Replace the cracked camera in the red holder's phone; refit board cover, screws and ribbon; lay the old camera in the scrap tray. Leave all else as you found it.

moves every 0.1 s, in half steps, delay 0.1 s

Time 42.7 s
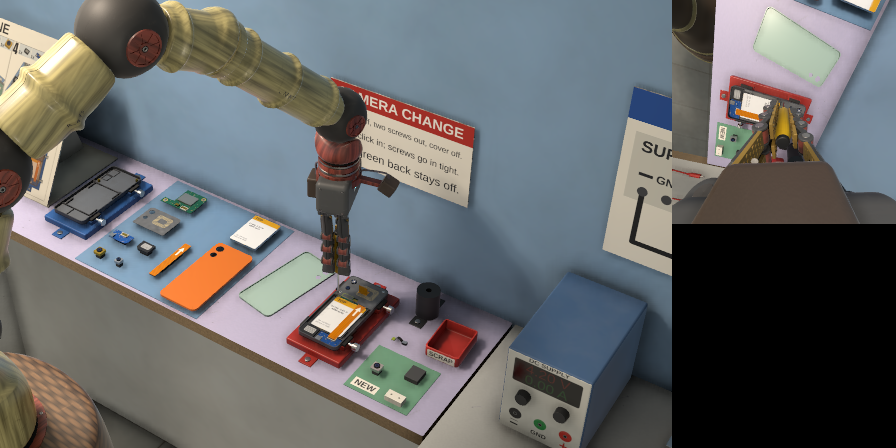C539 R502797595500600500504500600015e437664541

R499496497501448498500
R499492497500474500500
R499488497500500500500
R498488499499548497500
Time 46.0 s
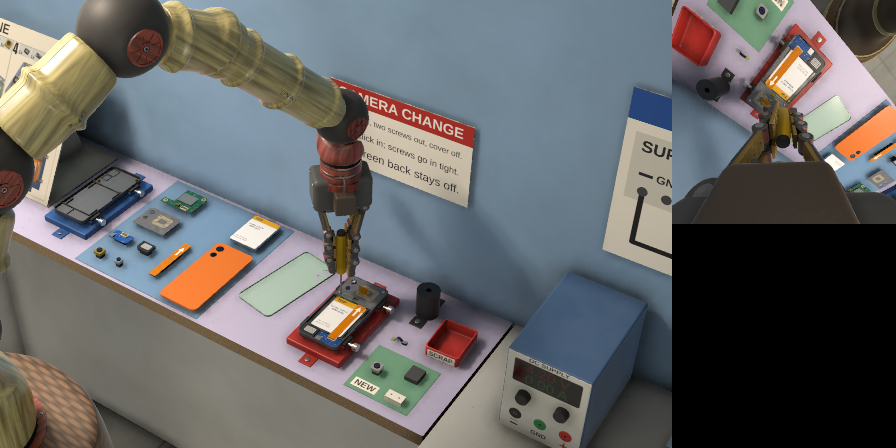C539 R503797594501600500402501483015e437664541

R497490501
R497494501
R498500499500502500500
R498502499
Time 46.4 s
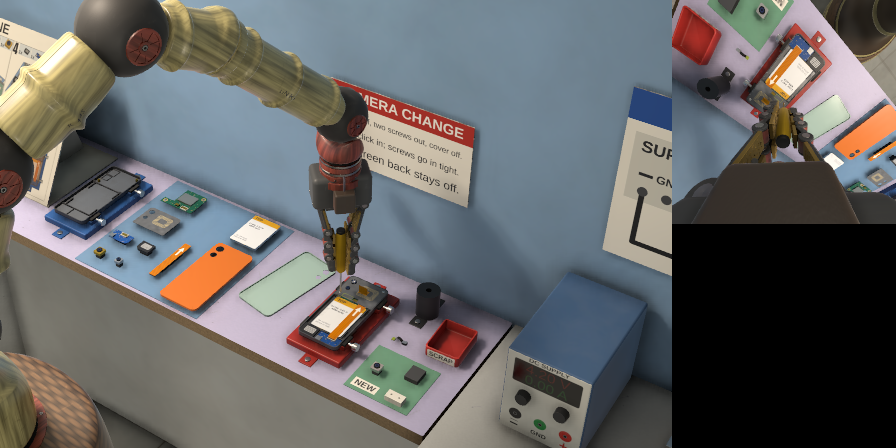C539 R503797594501600500401501483015e437663541

hold
hold
hold
R499502497500452500500
R499502497500404500500
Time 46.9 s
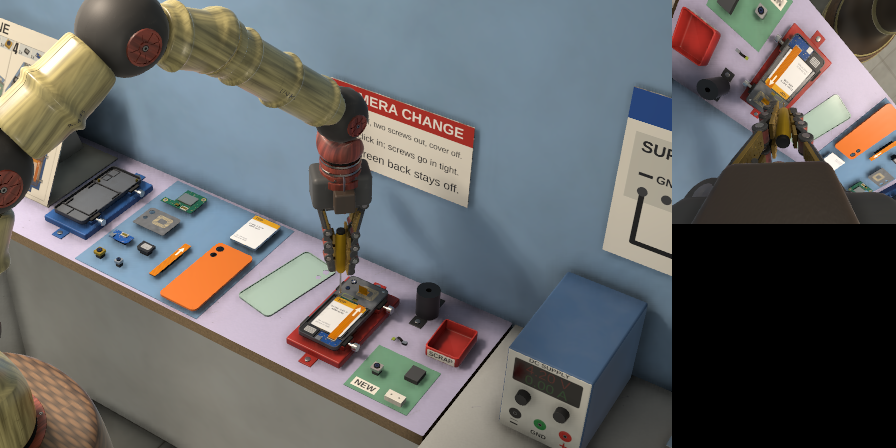C539 R503797594501600500408501462015e437663541

R501502498500384500500
R501502498500382500500
R501502498500382500500
R500502500500382500500
